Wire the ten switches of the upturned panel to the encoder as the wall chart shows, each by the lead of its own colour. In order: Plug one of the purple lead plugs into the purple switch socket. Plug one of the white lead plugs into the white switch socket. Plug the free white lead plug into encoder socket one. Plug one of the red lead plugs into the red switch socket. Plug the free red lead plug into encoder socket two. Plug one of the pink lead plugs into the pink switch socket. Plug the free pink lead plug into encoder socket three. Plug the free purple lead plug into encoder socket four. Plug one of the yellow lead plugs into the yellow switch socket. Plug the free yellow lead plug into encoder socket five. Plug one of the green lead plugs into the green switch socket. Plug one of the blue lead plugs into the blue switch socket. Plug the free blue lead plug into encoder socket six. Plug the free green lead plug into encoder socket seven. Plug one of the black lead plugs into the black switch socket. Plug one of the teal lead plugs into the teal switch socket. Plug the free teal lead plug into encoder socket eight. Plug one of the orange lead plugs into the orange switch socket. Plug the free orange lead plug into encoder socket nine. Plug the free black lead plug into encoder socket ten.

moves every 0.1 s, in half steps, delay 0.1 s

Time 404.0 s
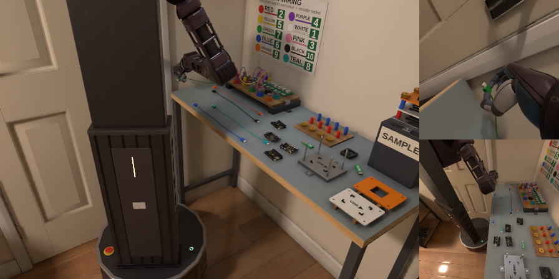C532 R465643618504590542431472567003t515527590i515549591m506538553r492534548l482534543e511601529

R496430488532502545500t502516491i503486491r499501499
R495430489531500546500t502517490i503485490
R494428491529496550500
R493422490525494552500r500501500
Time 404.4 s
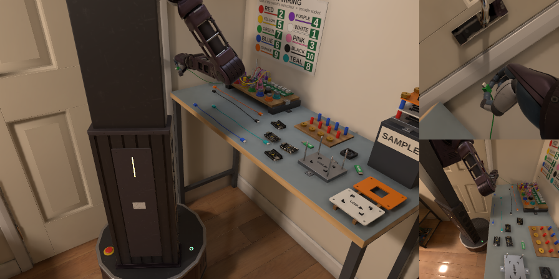C532 R464628616479576561446439558003t515528590i516549591m506538553r491535547l482535543e517596521

R491414491519488550500
R487404494511482547500
R485398497503476544500
R484398498497472539500
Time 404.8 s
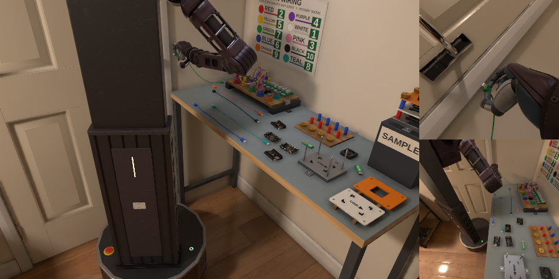C532 R461609615450558565465418546003t514528590i516549591m506538553r491536547l482535543e527588523

R487396494490466535500
R494396488485460528500
R515410476481460521500
R541436460480462508500
